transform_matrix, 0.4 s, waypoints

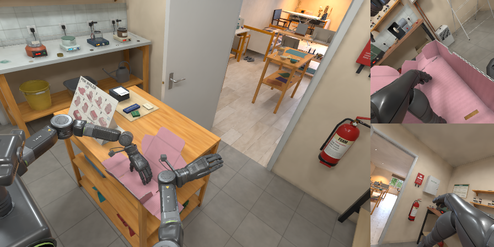R 688 -270 1111, 82 -5 -57, 50 -39 77, 96, tips 15 -13 123, 21 106 124, 4 106 125, -13 107 122, -28 104 102. L 538 37 865, 1 -3 -100, 0 100 -3, 96, tips 15 12 122, 21 -105 124, 4 -106 125, -13 -107 122, -28 -104 102. Base. Camera 98 -566 1807, 63 49 -60, 67 -73 11
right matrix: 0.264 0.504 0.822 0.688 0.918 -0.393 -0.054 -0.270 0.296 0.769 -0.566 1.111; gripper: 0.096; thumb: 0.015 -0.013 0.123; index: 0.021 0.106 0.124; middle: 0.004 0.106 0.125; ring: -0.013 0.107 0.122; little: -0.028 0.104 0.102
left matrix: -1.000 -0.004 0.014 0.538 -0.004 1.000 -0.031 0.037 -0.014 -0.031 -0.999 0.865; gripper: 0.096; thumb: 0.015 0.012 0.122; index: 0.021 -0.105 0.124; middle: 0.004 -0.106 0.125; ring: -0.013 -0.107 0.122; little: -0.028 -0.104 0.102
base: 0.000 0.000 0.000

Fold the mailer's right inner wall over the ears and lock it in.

right matrix: 0.245 0.488 0.838 0.601 0.919 -0.391 -0.041 -0.281 0.308 0.780 -0.544 1.052; thumb: 0.015 -0.013 0.122
left matrix: -1.000 0.001 0.001 0.535 0.001 1.000 -0.017 0.038 -0.001 -0.017 -1.000 0.850; gripper: 0.088; thumb: 0.015 0.007 0.123; middle: 0.004 -0.101 0.127
